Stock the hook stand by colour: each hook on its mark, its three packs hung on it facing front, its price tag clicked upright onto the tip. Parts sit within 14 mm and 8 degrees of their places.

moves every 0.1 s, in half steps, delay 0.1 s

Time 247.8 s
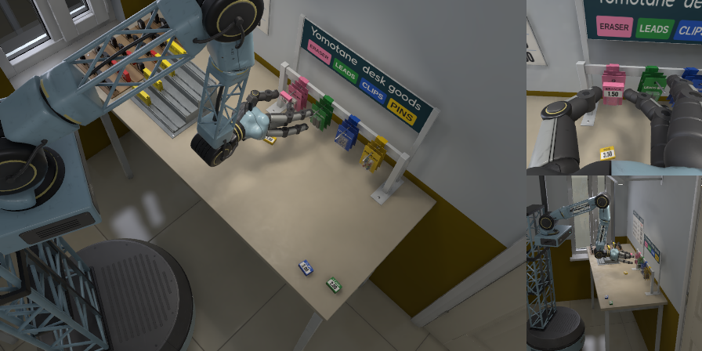C560 R522766468570516570571500429037t500467676i530596676m500527678r470596676e487640423

R488502486t500496500i500517490r500520488
Ri500516490r500519488
R498500499i500513491r500514489
Ri500510492r500509493
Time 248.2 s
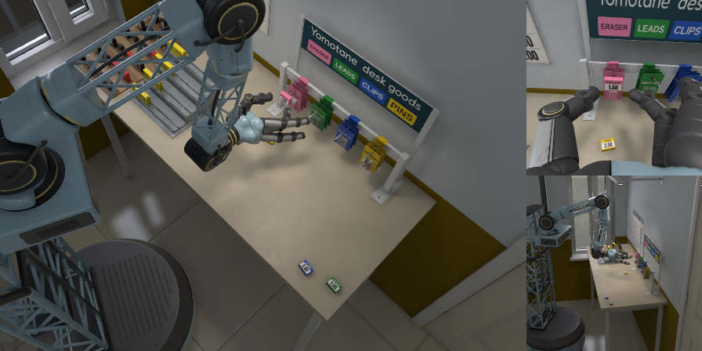C560 R519766465570516570571500429050t500462676i530612667m500535678r470614665e488640422

R501500498500502500500t500502500i500509493m500499500r500505495
R506504487497508500500i500505496m500497500r500504496
R508508474496514502500t500506499i500499501m500492499r500502498e499500502
R515514457494522505500t500501500i500501499m500499500r500505496
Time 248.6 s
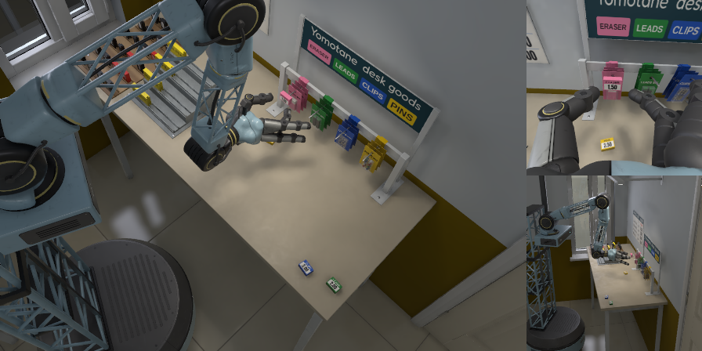C560 R519766465570516569570500429050t500463676i530622659m500536678r470620661e488640422

R520518443491530506500r500505496
R528524425488540511500
R533530411487546515500r500504497
R542534398487546522500t500499500e504472466
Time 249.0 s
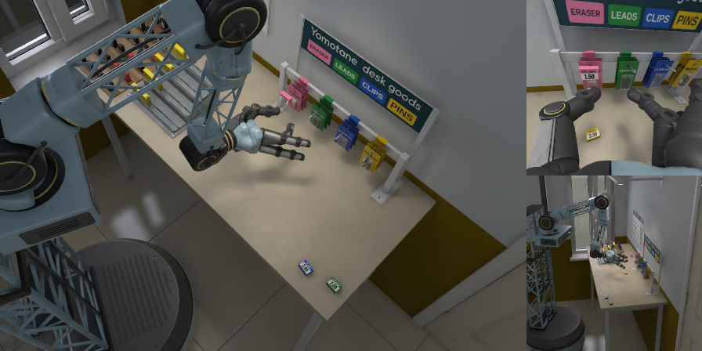C560 R524770452582523552554498416045t500465676i530624658m500533678r470623659e489640420

R546534388487546530500
R549532383487542537500
R548532382489536541500
R549530383491526545500
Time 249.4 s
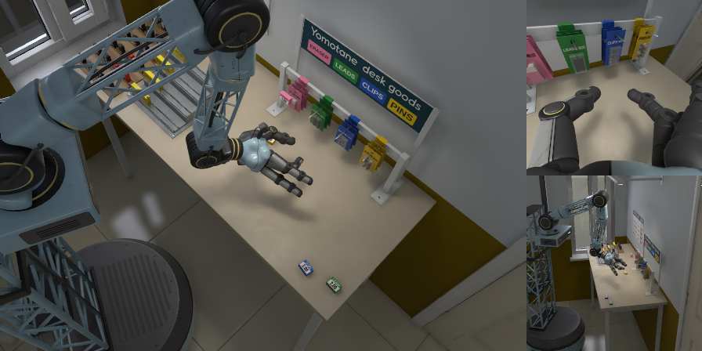C560 R533777430588543522526498403047t500464676i530624657m500534678r470624658e490633410

R547528387491520548500
R545526390493512549500
R543524393494506547500
R543524393494500547500
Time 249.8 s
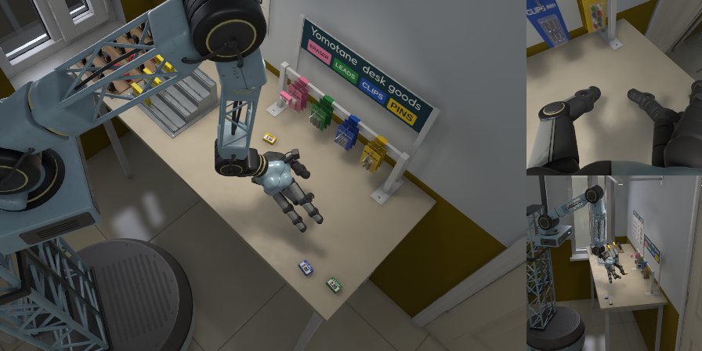C560 R542784407572568508511499401047t500464676i530624657m500534678r470624658e488622392

R541522395494494547500
R539522395492488546500
R537522394492482546500
R537522391491476545500
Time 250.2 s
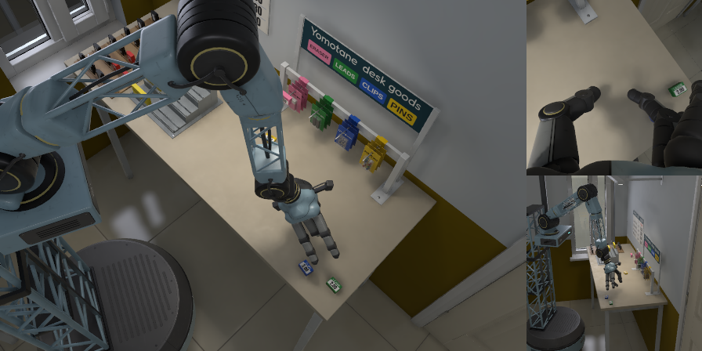C560 R549789388551586506513499401047t500464676i530624657m500534678r470624658e488617373

R537522387489470544500
R533522389489464541500
R528520397488462535500
R522516413489466526500e515548440
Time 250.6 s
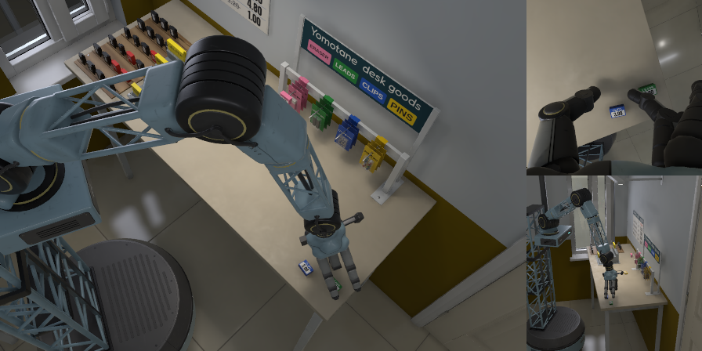C560 R557795363518598506535499406047t500464676i530624657m500534678r470624658e491624353

R517514434491470520500
R511510449493476514500
R508508464494482508500
R505504479497490505500
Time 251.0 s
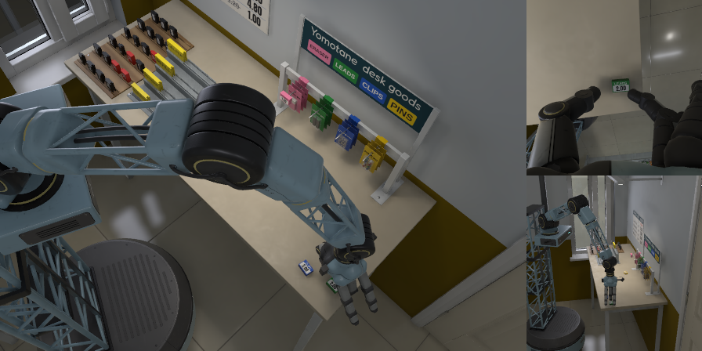C560 R560798348502600502555501416047t500464676i530624657m500534678r470624658e493633343

R500502493
hold
hold
hold
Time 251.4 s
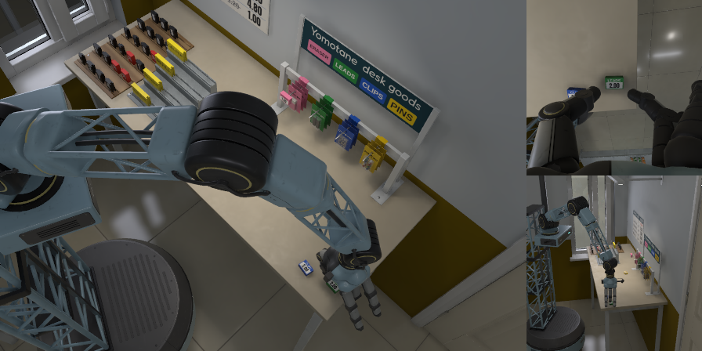C560 R561798345499600501558501419047t500464676i530624657m500534678r470624658e494634342

hold
R503510502498496499500
R507522505498492499500
R505530506500490500500
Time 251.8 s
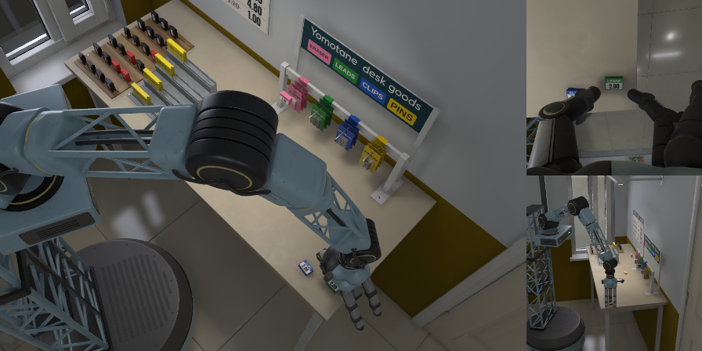C560 R561799345500600500559500419047t500464676i530624657m500534678r470624658e494635342

R507530505501490498500
R503528502
R502522501t500502500m500499500
R500518500t500505500m500496500
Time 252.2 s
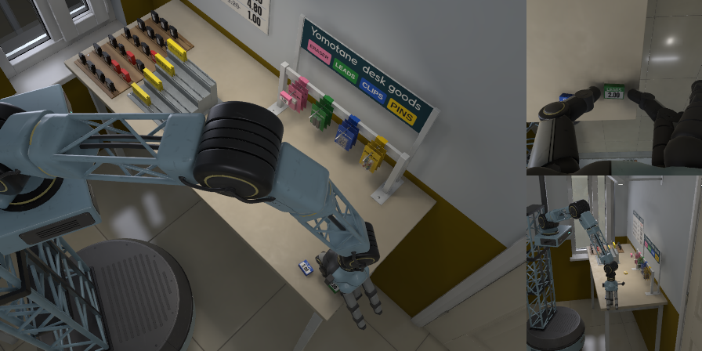C560 R562805346500600500564500423047t500464676i530624657m500534678r470624658e496640342

R500512500
R500508500t500505500m500496500
Rt500505500m500496500
Rt500505500m500496500
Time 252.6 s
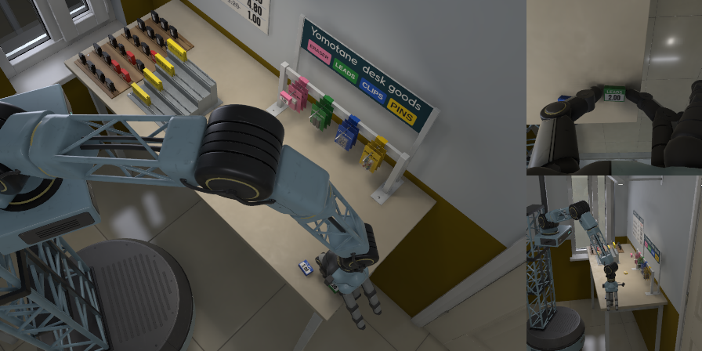C560 R562807346500600501564500423041t500466676i530624657m500530678r470624658e497642342

Rt500505500m500496500
Rt500505500m500496500
Rt500502500m500501500
Rt500503499i500499501m500497499r500499500
Rt500504499i500495505m500495499r500496503
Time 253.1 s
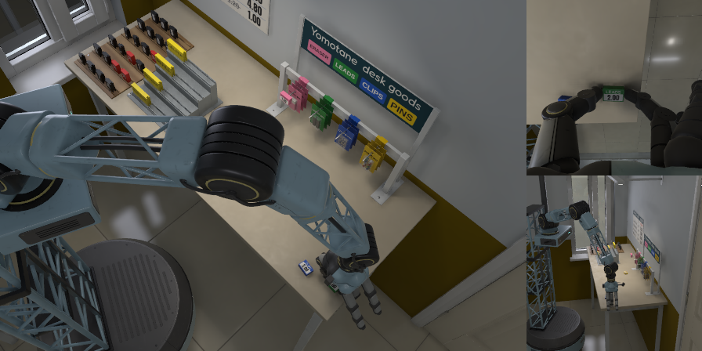C560 R562807347500600501564501423036t500468676i530624657m500527678r470624658e497642341

Ri500493506r500494505
Ri500492506r500496503
Rt500505499i500493506r500498501
Ri500492506
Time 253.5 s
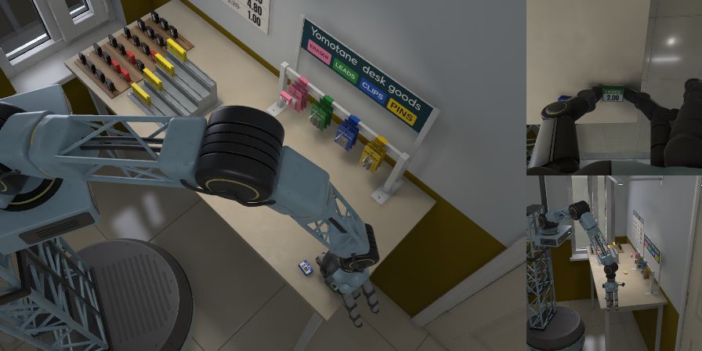C560 R562807347500600501564501423035t500468676i530616664m500526678r470614666e497642341

R498504499i500492505r500502499
R499486502i500498501
R497466508498502496500
R495450531498506486500
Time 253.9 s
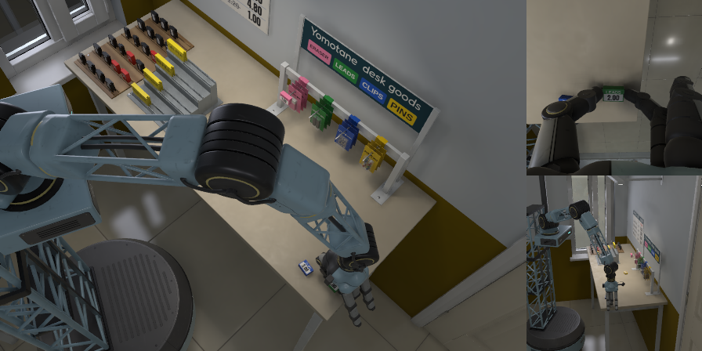C560 R562806346500600501564500423035t500469676i530606672m500526678r470612667e497641342

R490450556499510477500
R489460572499512473500e480434574
R489470575501514471500e483444588
R487474579502514470500e483452605
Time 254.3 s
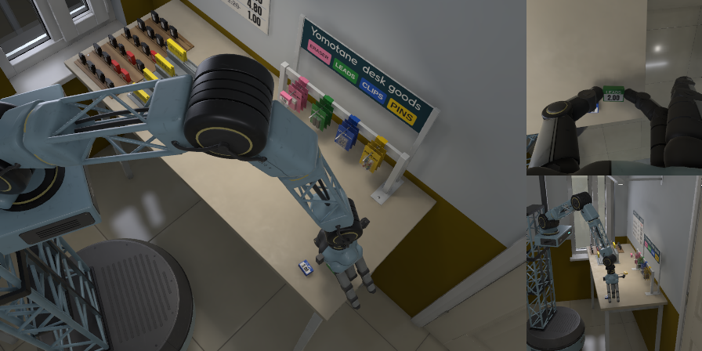C560 R561796358516599499557490419035t500469676i530608670m500527678r470614666e493628352

R483468595506512463500
R478464612513508458500e476458612
R477460618516504455500m500494498r500499501e477468582
R477462618522500454500e485482550
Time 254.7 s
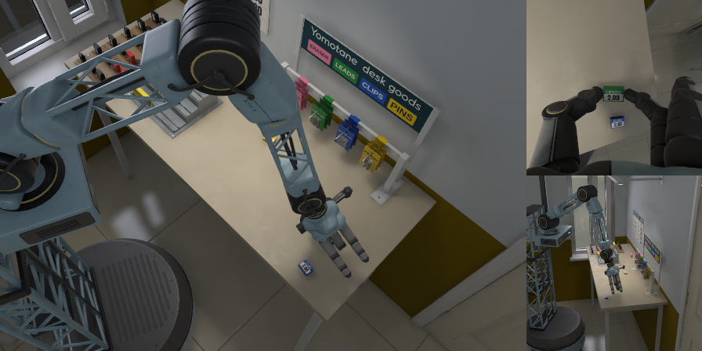C560 R558790375538592502548482414034t500469676i530608670m500527678r470614666e489619374

R474464618528494453500e496498519
R471466621532490454500
R469468618536486455500
R468470616541482455500
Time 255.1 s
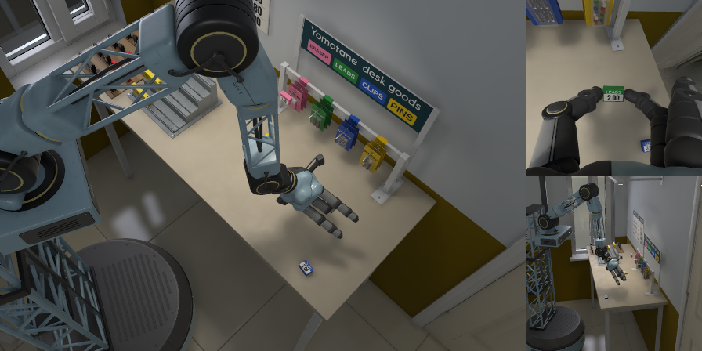C560 R553781402567571520545483412034t500469676i530608670m500526678r470613667e487617381

R463470616544478458500e546576469
R461472616546474459500e552592475
R461474612546472462500e551604482
R462480600544472465500
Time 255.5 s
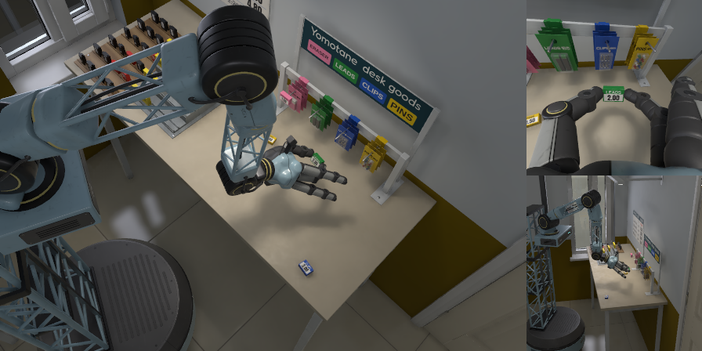C560 R547775424578545544553492415034t500469676i530608670m500526678r470613667e494629377

R465482585538474470500
R468486570532476476500
R477490554525480481500
R484496540517486485500
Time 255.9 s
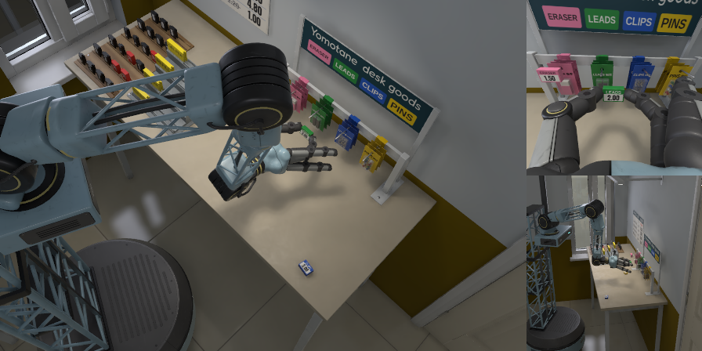C560 R539770442574516565566500425034t500469676i530608670m500526678r470613667e502646377

R491498523511492491500
R495500511506496495500
hold
hold
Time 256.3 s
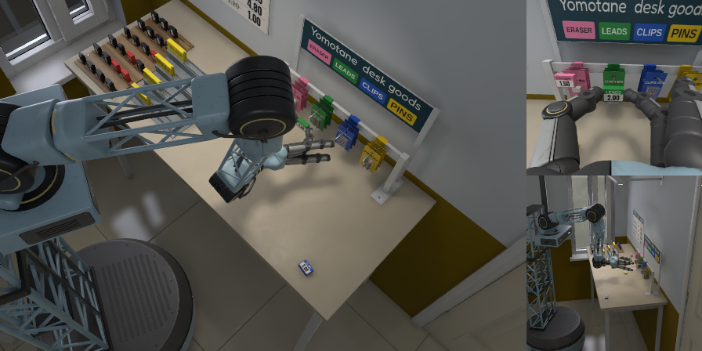C560 R536769448571504571571502429034t500469676i530608670m500526678r470613667e504653377

hold
hold
R507488505
R512478511501502498500
R514480515
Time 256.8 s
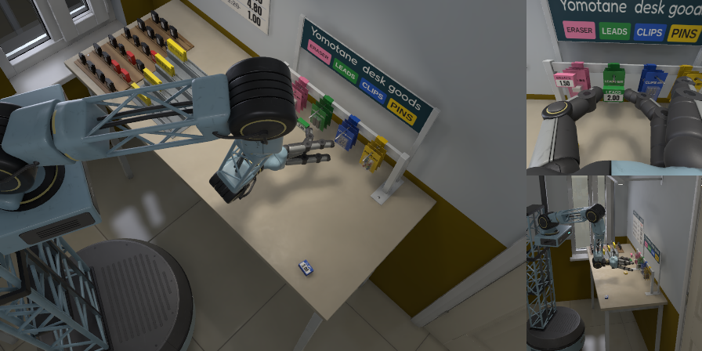C560 R537768448571504571571502429034t500469676i530608670m500526678r470613667e504653377

R511492512500502500500
R512498511
R510500510
R507500507
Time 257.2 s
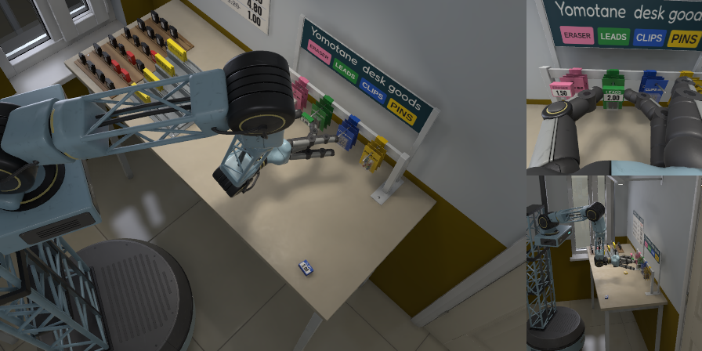C560 R540766451572503570570502428034t500469676i530608670m500526678r470613667e503651378

hold
R500500500
hold
hold
R503500502t500505499m500493498r500501499
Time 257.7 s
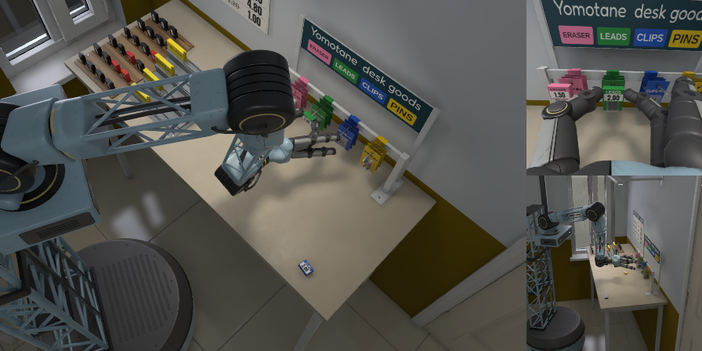C560 R541766452572503570570502428034t500469676i530608670m500526678r470613667e503651378

R505500506t500508498i500505497m500488496r500499500
R507500507i500503498m500487496r500498501
R507500507t500509498i500501499r500498501
R504500505
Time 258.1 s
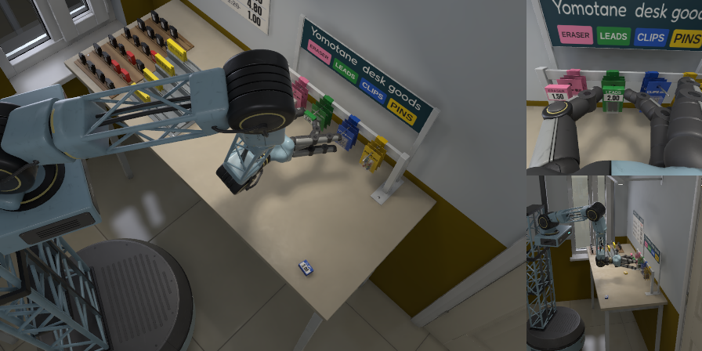C560 R542766453571503570570502428033t500469676i530610669m500526677r470607671e503651379

Ri500497502r500502498
Ri500495503
hold
hold
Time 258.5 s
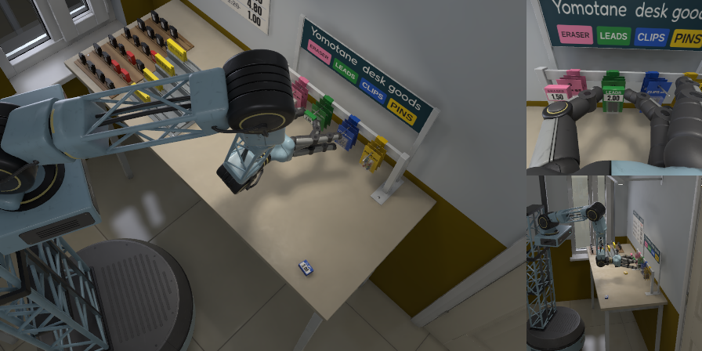C560 R542766453571503570570502428033t500470676i530606671m500526677r470602674e503651379

R500500500t500508498i500497502e499498509
R498500496
R497498498
hold
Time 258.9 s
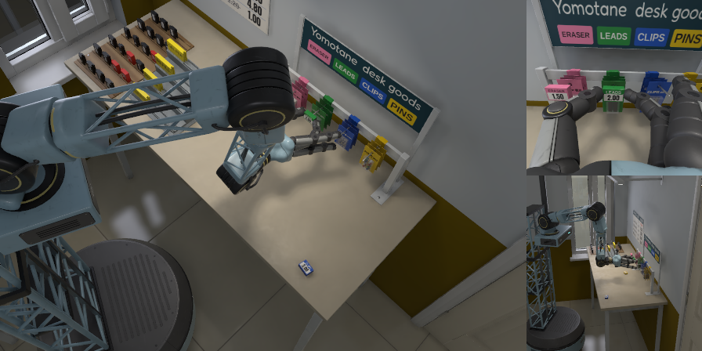C560 R542766453571503570570502429033t500470676i530604673m500526677r470602674e503651380

Ri500501499m500487496
hold
Rt500506498i500501499m500490497r500505497
R500500500t500502499i500500501m500497499r500502499
R502500501t500499500m500501500r500501500
